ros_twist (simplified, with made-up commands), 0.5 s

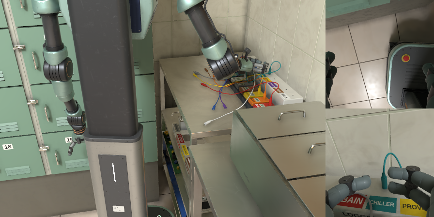R 420 -621 1024, 45 -88 -14, -89 -45 -5, 22, tips 0 -20 129, 12 19 130, -12 18 130. L 217 264 607, 15 3 -99, 0 -100 -3, 126, tips 0 75 145, 12 -74 147, -12 -74 147. Base. Camera -1131 -301 1641, 87 10 -49, 10 -99 -3

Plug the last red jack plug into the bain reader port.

right_twist: {linear: {x: 0.011, y: 0.145, z: 0.019}, angular: {x: 0.04, y: 0.22, z: 1.22}}
right_gripper: {position: 0.021}
right_thumb: {thumb_x: 0.000, thumb_y: 0.000, thumb_z: 0.000}
right_index: {index_x: 0.000, index_y: 0.000, index_z: 0.000}
right_middle: {middle_x: 0.000, middle_y: 0.000, middle_z: 0.000}
left_twist: {linear: {x: -0.001, y: 0.000, z: 0.000}, angular: {x: 0.00, y: 0.00, z: 0.00}}
left_gripper: {position: 0.126}
left_thumb: {thumb_x: 0.000, thumb_y: 0.000, thumb_z: 0.000}
left_index: {index_x: 0.000, index_y: 0.000, index_z: 0.000}
left_middle: {middle_x: 0.000, middle_y: 0.000, middle_z: 0.000}
cmd_vel: {linear: {x: 0.000, y: 0.000}, angular: {z: 0.000}}
